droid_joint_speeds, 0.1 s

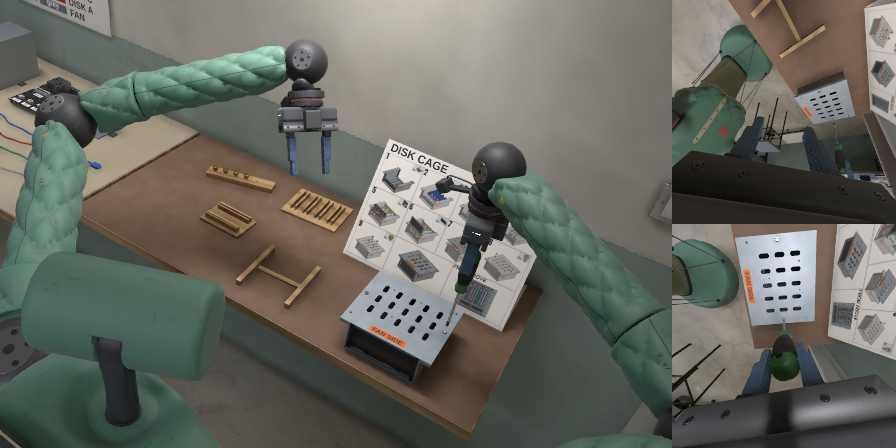R joints 119 47 -96 107 -67 100 -41, 700 -200 275, 0 -2 -100, 98 20 0, 32. L joints 107 46 -80 99 137 -98 -66, 676 156 325, -34 -41 -85, 76 -65 0, 54. Torso joints 506. Base. Camera -243 -410 1034, 70 37 -61, 55 -82 13

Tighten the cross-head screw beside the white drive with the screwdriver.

[-0.07, 0.01, 0.05, 0.08, -0.11, -0.02, -0.58, 1.00, 0.00, 0.00, 0.00, 0.01, 0.00, 0.00, 0.00, 0.50, 0.003, 0.000, 0.000, 0.00]
